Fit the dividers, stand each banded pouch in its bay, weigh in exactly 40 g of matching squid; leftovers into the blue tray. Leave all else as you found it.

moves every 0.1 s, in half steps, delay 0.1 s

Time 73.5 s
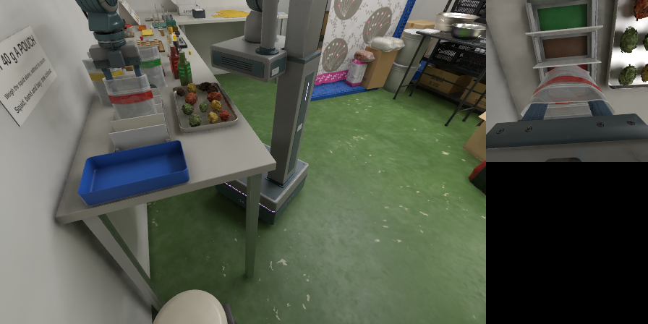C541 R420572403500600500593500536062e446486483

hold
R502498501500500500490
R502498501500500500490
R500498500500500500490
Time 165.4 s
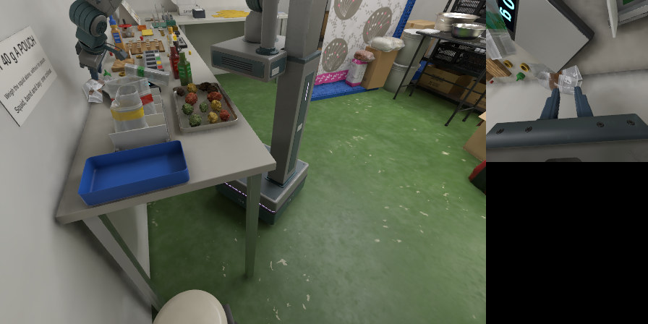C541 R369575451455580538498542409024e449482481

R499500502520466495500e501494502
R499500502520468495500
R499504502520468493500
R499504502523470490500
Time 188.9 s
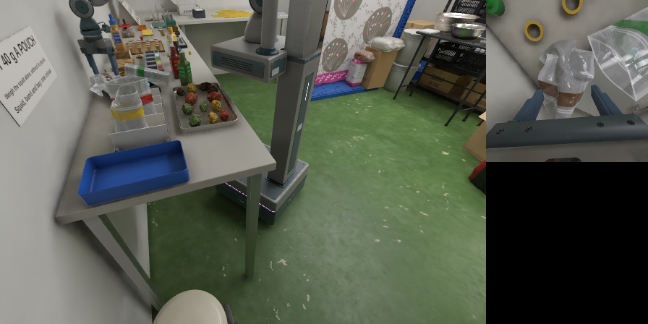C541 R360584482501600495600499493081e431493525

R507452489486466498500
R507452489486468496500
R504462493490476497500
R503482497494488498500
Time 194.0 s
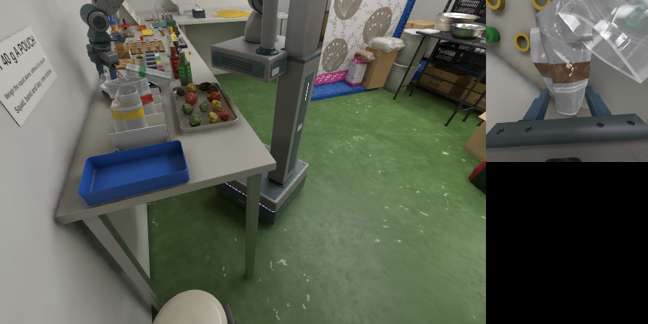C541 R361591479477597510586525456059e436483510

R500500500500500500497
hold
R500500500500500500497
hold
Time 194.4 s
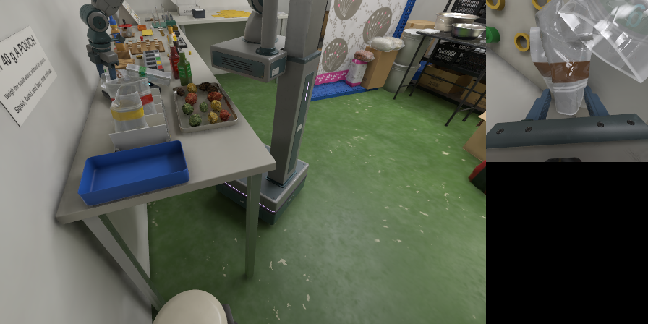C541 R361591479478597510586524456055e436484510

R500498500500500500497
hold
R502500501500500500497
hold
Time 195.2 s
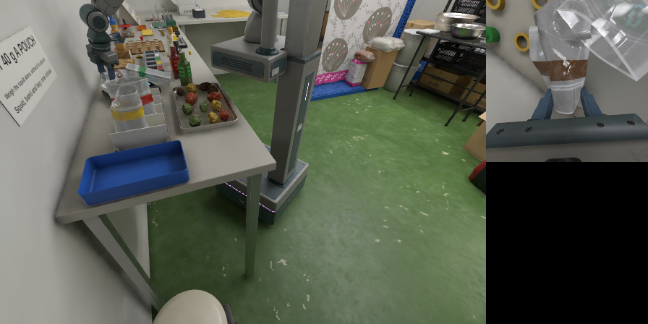C541 R361591478478597510586524456043e436484510

R500500500500500500497
hold
R500498500500500500497
hold
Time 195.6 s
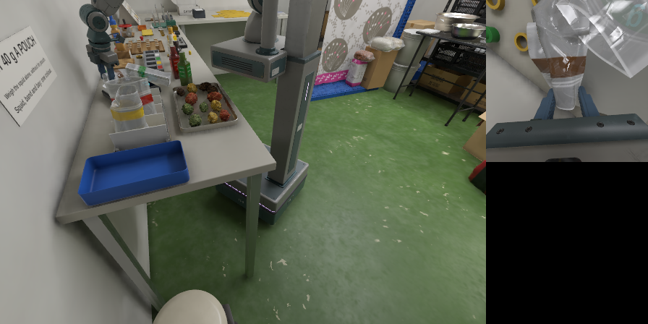C541 R361591478478597510586524456037e436484510

R501498502499500502497
hold
R500500500500500500497
hold
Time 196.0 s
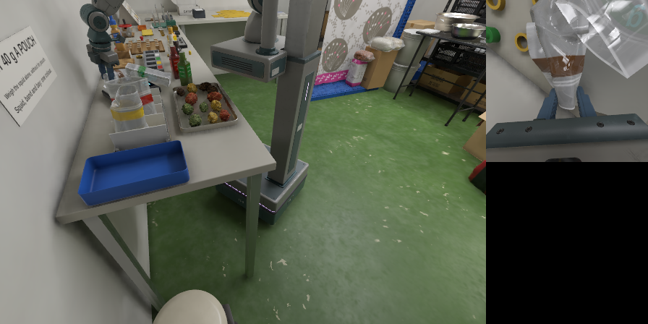C541 R361591479477597510586525456031e436483510

R500500500500500500497
hold
R502500501500500500497
R500500500
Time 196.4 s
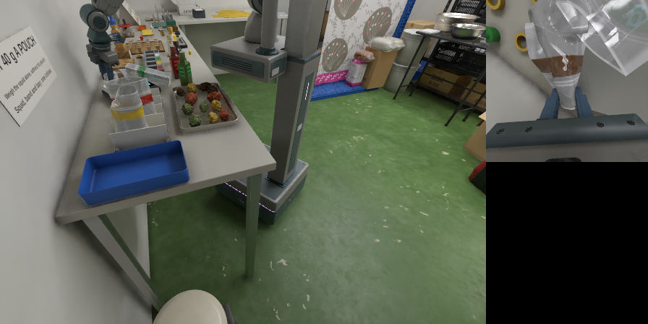C541 R361591479477597510586525456025e436484510

R500500500500500500497
hold
R502500501500500500497
hold
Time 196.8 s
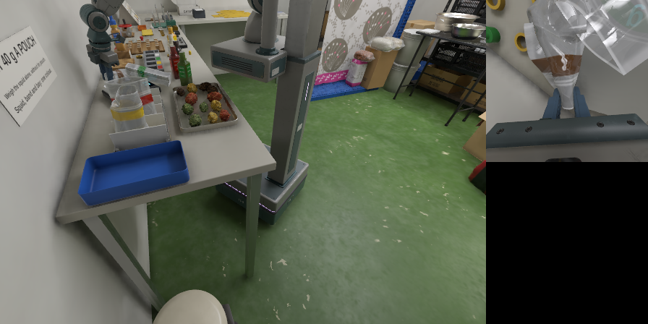C541 R361591479478597510586525456019e436484510

R500500500500500500497
hold
R500498500500500500497
hold
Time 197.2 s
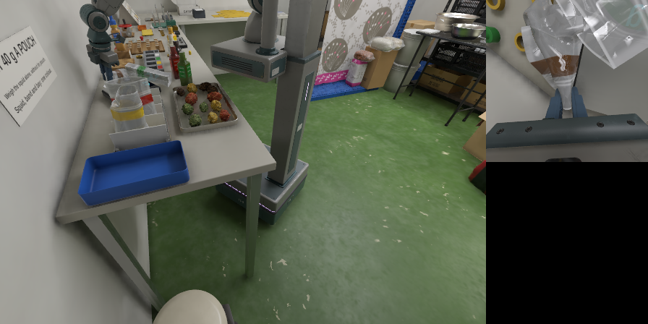C541 R361591479478597510586524456013e436484510

hold
hold
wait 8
R497466495500490500500
R497434489499480498500
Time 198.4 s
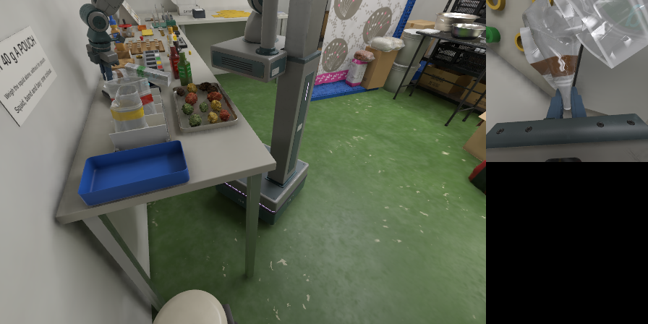C541 R361591478478597510587524456011e436484510

R500420484496470493500
R508434484491466487500
R513444481488464482500
R517448482489466480500
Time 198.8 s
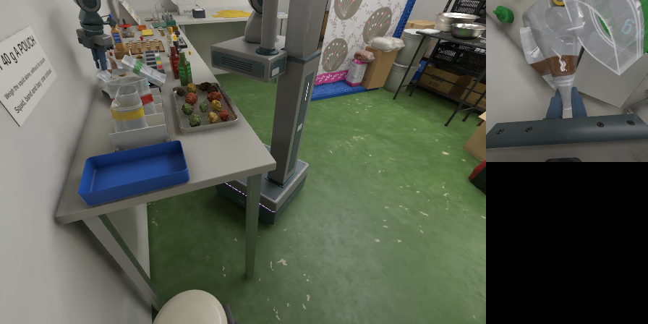C541 R361577475481598503594519472013e437478516

R520448480489466480496
R519450482489464480509
R519452484489464481497
R519456484489468480497
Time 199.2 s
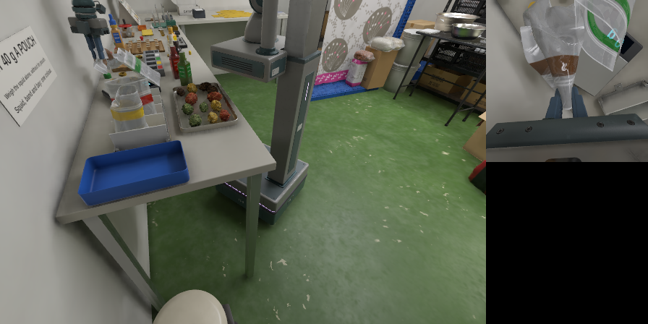C541 R365565471497600491600503499013e437478522

R513470489493480488497
R505488495497492495497
hold
hold
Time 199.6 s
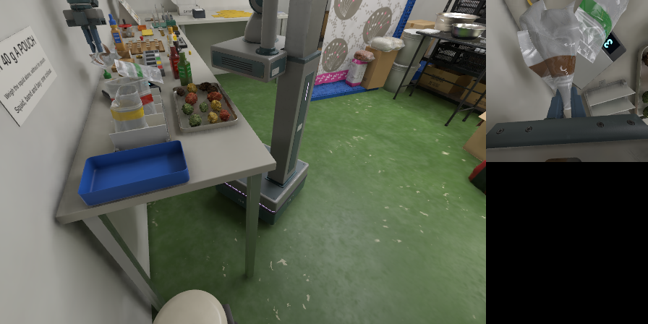C541 R367560469505599487599496511011e436480524

hold
hold
hold
R500500500500500500496
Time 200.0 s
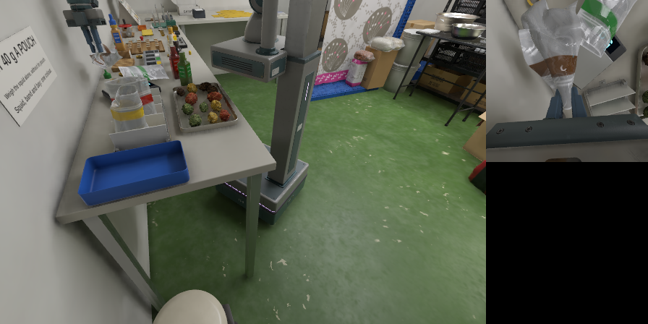C541 R367561469505599487599496511013e436480524

R500500500500500500509
R500500500500500500497
R500500500500500500497
hold
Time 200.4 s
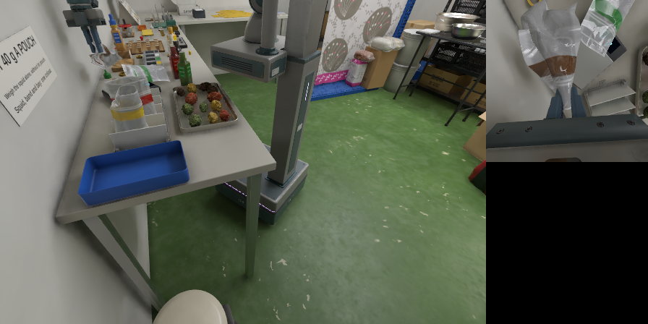C541 R367561469505599487599496511012e436480523

hold
hold
hold
R501498502500500500496
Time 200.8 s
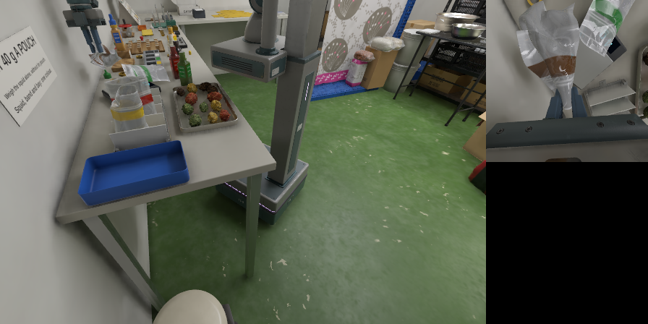C541 R367561469505599487599496511013e435480523

R501498502500500500509
R500498500500500500497
R500500500500500500497
hold
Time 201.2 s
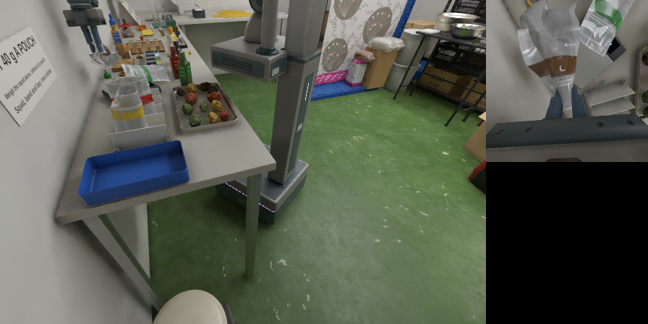C541 R367560469505599487599496511013e436480524

hold
R500500500500500500496
R500500500500500500509
R500500500500500500497e498504506
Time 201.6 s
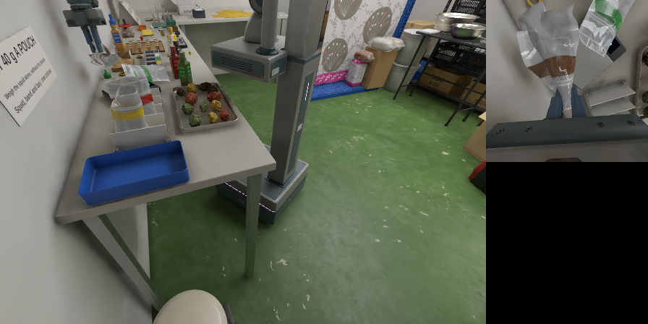C541 R367561469505599487599496511012e436480524

R500498500500500500497
hold
hold
R502500501
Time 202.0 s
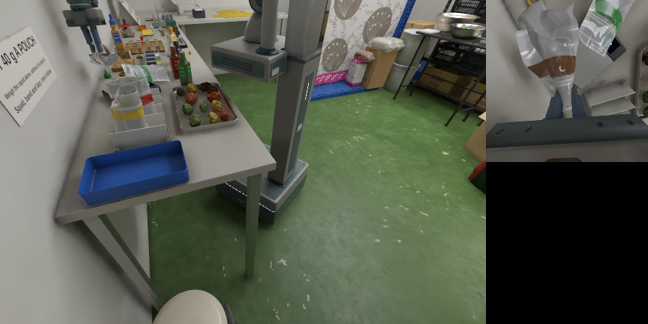C541 R367561469505599487599496511013e435481524

hold
R499500502499500502496
R500500500499500502509
R500498500500500500497
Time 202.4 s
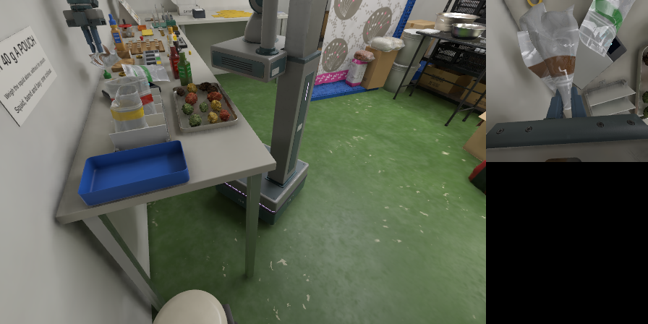C541 R367561469505599487599496511012e435481524

R502500501500500500497
R500500500
R500500500500500500500
R500498500501500498496
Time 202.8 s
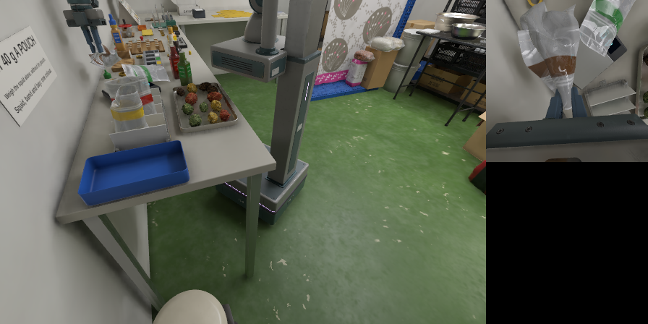C541 R367560469504599486599497511013e435480524

R500500500500500500509
R500500500500500500497
R501500502500500500497
hold
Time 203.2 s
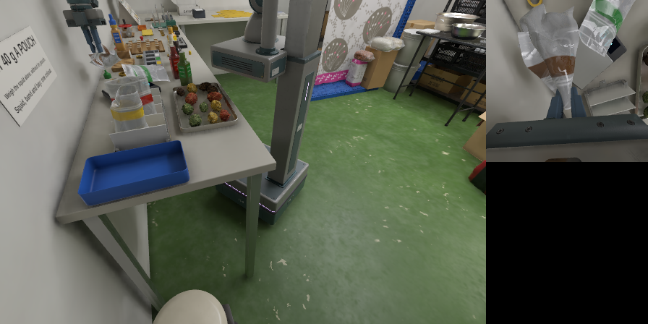C541 R367561469505599487599497511011e435481524

hold
R500498500
hold
R500500500500500500496
R500500500500500500509
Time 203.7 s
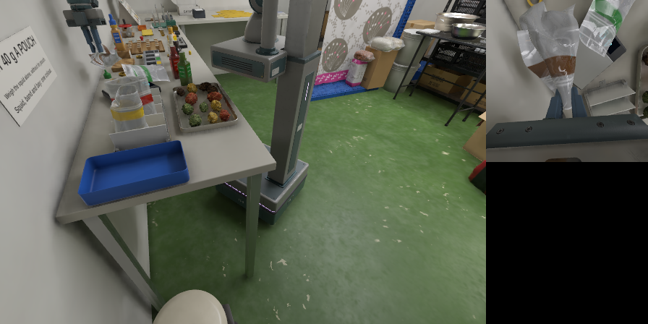C541 R367561469505599487599496511013e435481524

R500500500500500500497
R500498500500500500497
hold
hold
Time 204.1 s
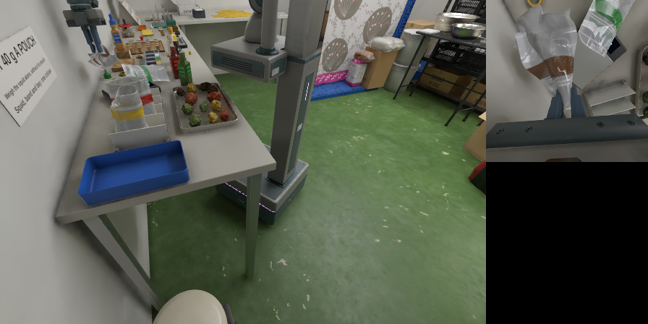C541 R367561469505599487599496511013e435481524

R502500501500500500496
R502500501500500500509
R500500500500500500497
R500500500500500500497
